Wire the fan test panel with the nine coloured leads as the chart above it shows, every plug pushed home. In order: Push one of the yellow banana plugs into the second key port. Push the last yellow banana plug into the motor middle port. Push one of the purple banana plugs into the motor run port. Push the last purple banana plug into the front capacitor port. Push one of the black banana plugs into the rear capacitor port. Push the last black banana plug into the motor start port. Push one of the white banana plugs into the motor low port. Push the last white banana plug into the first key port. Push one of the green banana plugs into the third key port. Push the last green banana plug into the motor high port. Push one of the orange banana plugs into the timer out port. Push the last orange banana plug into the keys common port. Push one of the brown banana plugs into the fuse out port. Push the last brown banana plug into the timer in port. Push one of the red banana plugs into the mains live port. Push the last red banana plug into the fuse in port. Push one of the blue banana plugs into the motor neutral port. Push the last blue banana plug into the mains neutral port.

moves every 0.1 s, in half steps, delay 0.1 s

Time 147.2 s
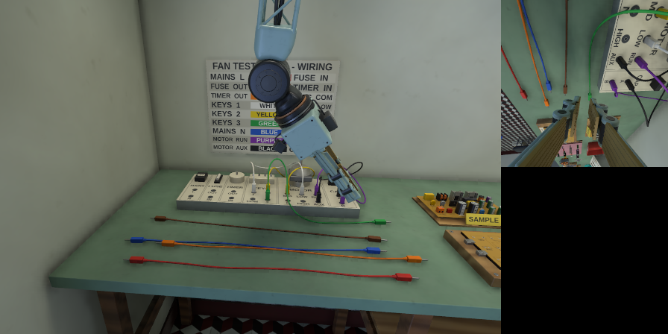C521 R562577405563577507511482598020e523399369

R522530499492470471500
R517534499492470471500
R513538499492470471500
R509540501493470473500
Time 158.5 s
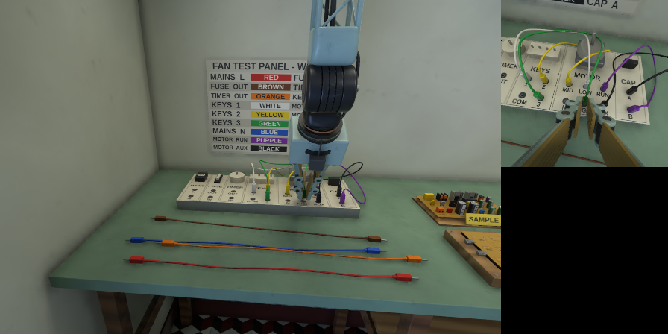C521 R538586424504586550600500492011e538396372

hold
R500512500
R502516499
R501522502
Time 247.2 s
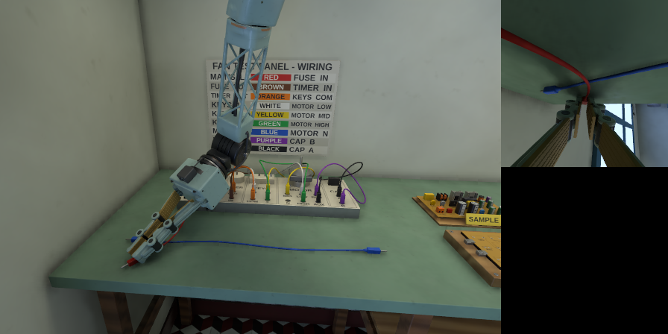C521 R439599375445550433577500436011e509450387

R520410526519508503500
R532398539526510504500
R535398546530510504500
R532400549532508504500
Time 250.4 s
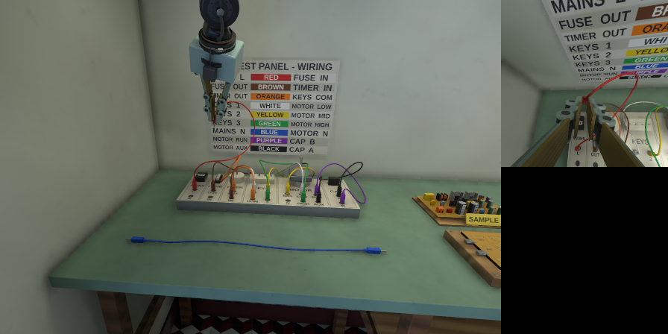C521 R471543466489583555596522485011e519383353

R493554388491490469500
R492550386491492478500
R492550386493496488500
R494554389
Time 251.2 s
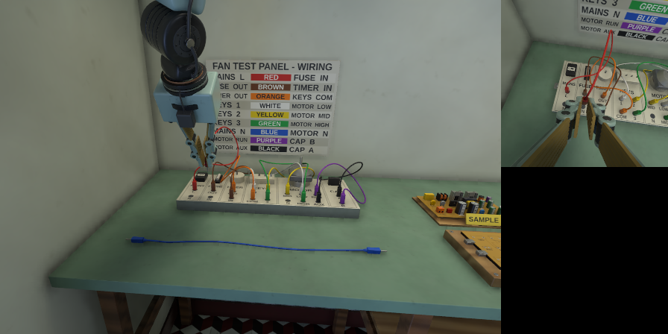C521 R468565424504586551600500493011e499387342

R501572497
R502548514
R503534527
R503514532
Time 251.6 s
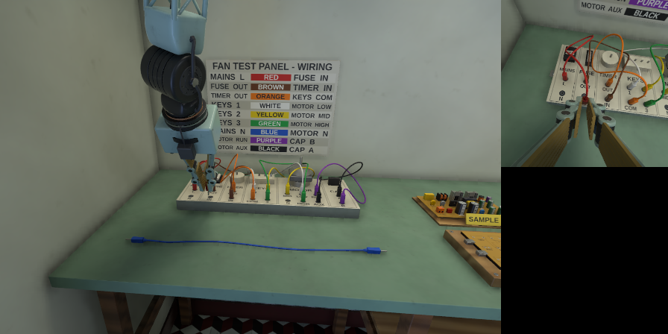C521 R469581423504586550600500492011e493398348

R502500530
R500498520
hold
hold
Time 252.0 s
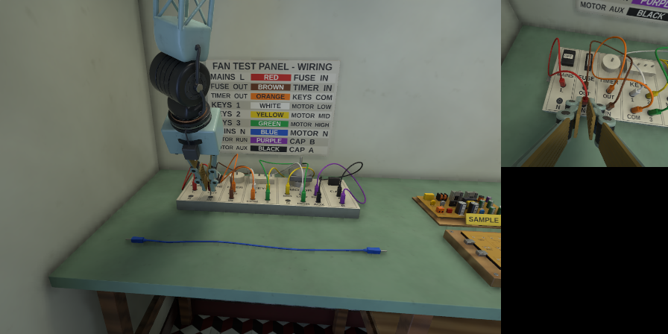C521 R469583429504587549600500492011e495400352

hold
hold
R500504500
R500508500
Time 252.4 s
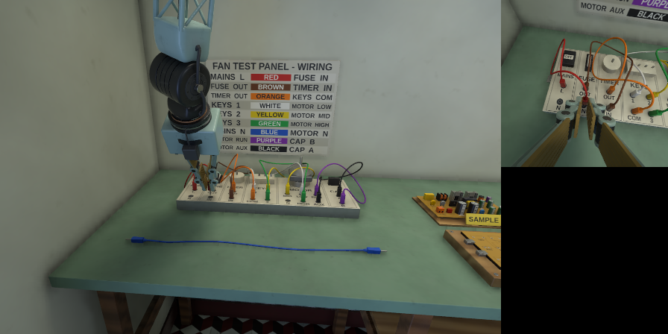C521 R469583429504587550600500492011e495401352

R500512500
R500514500
R500514500
R500514500
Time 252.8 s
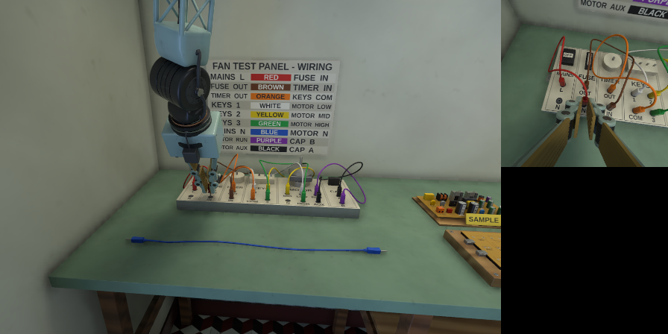C521 R469585429504587550600500492011e494402353

R500510500
hold
hold
hold
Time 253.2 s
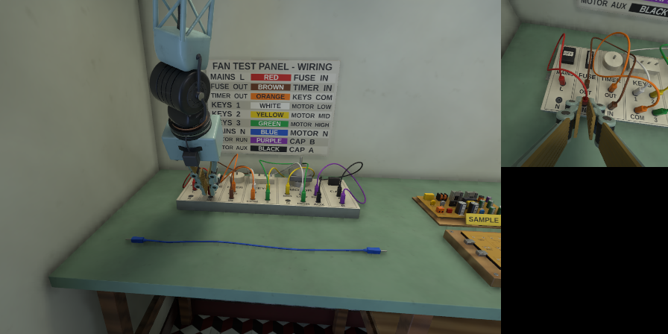C521 R469586429504586550600500492011e493404353

R501508502
R501514502
R502522504
R502526504
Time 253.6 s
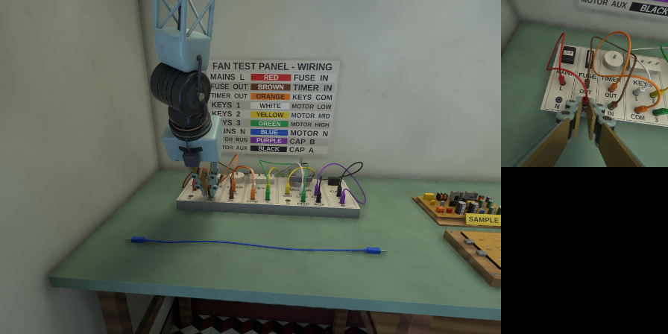C521 R469587429504586550600500492011e493404353

R501528506
R501526506
hold
R502524506
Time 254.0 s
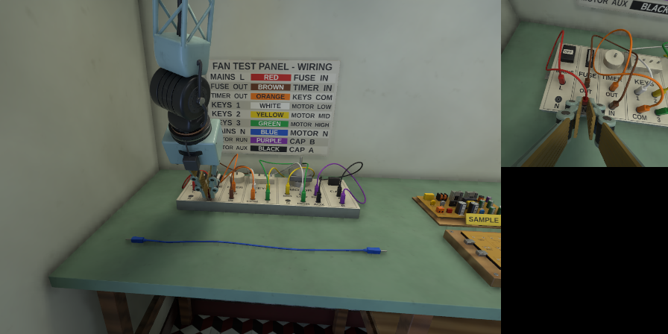C521 R469588429504586551600500492011e492406354

hold
hold
R502516504
R501508502
R501504502
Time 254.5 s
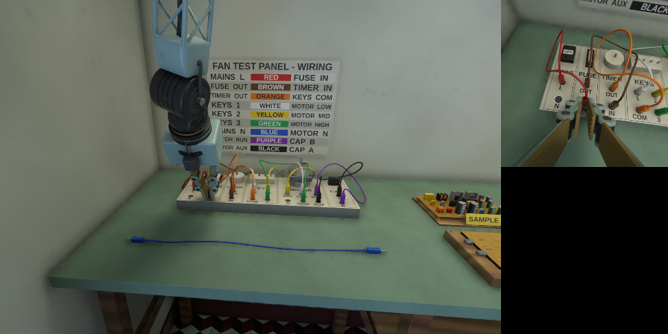C521 R469589429504586551600500492011e492406354

R503500501
hold
hold
R501510502
R502518504
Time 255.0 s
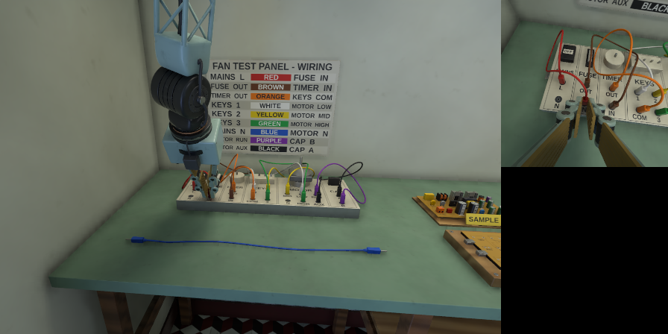C521 R469588429504586550600500492011e493405354

R502524506
R502530506
hold
hold
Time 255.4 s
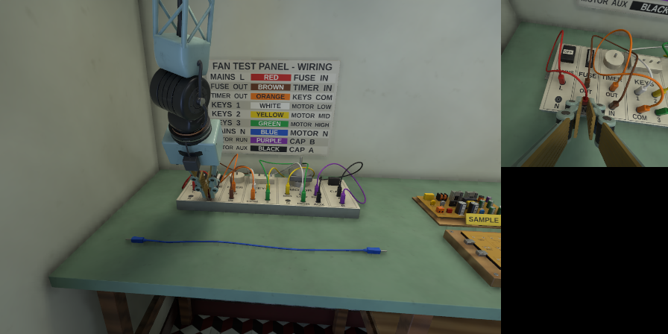C521 R469589429504586552600500492011e492406354

hold
R502528506
R502520506
R502510504
R501506502
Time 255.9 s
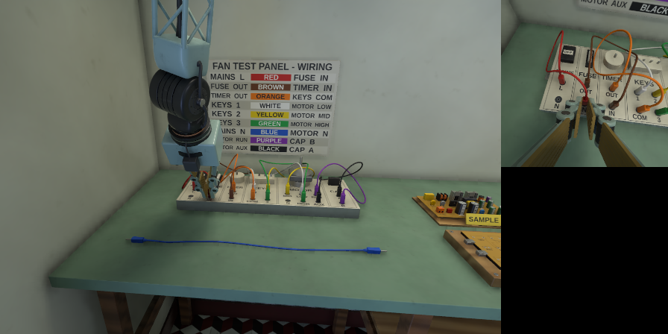C521 R469589429504585552600500492011e492406354

hold
R503504501
hold
hold
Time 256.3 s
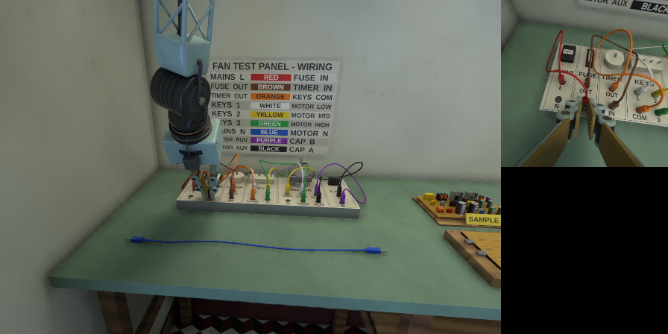C521 R469588429504586551600500492011e493405354

R501504502497500499510
R501504502497500499509
hold
R500504500500500500500
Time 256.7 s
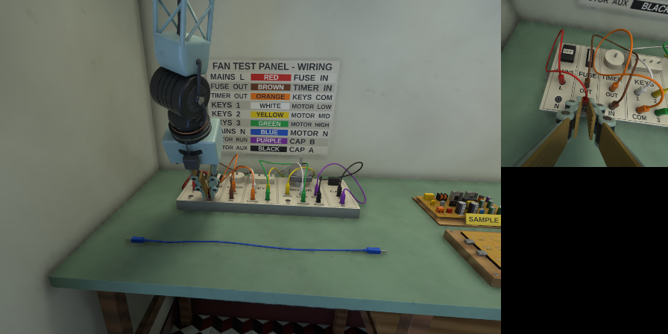C521 R469589429504586550600500492015e493405354

hold
hold
R500492496
R501478487
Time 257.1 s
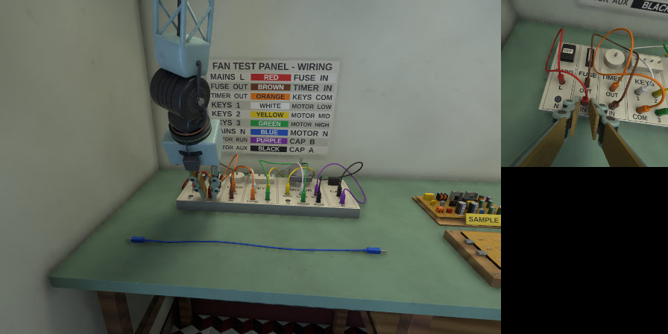C521 R469589429504586550600500492020e492406354

R498454475
R496430460498498501500
R496414450495490504500
R499410446491478508500
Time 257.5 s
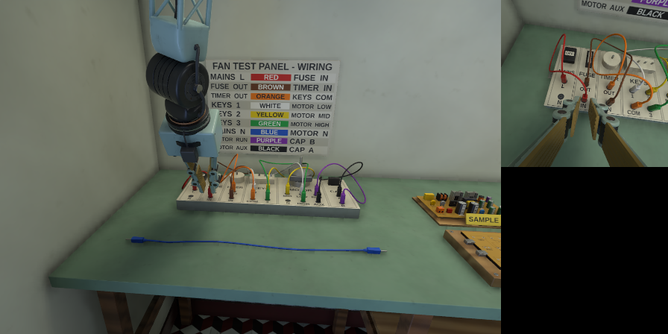C521 R469580424503586550600500493020e494398349

R516424447482470510500
R544444446477468508500
R561468450474472505500
R563492460476476504500
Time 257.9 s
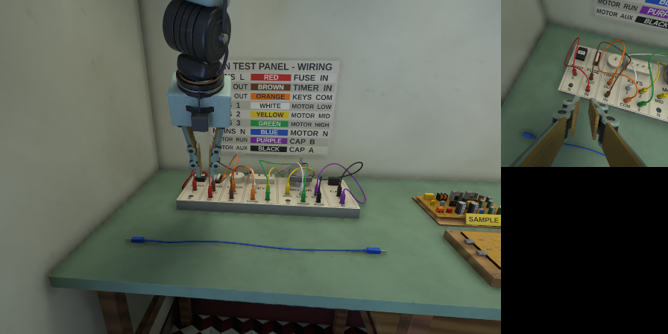C521 R472564413490590542599506511020e508379342

R557506471477480501500
R564516472478480499500
R574518470475478498500
R582522467472474495500
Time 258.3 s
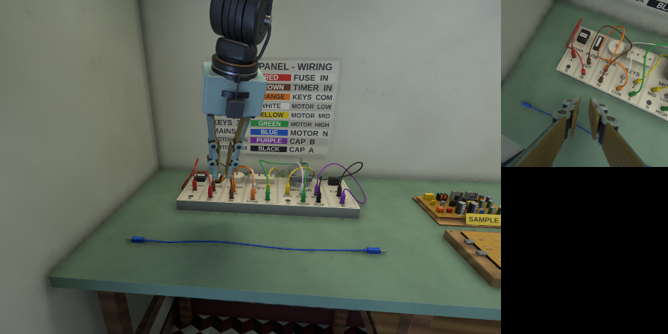C521 R484563407484595526596509525020e521374345

R583522466470472491500
R578518469472472486500
R573516473475470482500
R570516474477470482500
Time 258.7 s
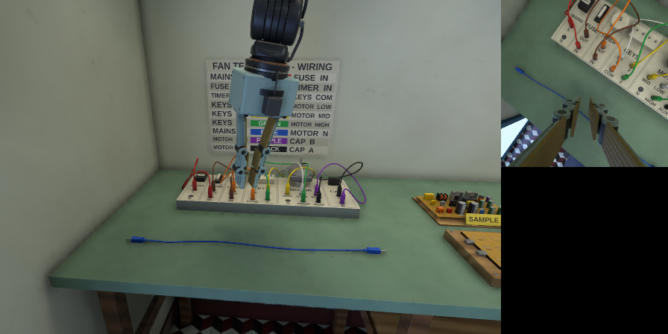C521 R499566400486599505590511542020e532375352

R566516476478472479500
R562514478479472476500
R559512479481472476500
R557512480483472475500
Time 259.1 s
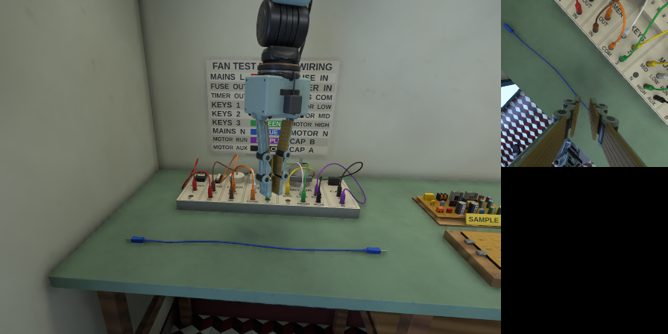C521 R513569395499599489581507558020e534379357

R555512481486472471500
R551512482487472469500
R549510483487472469500
R549510483487472469500
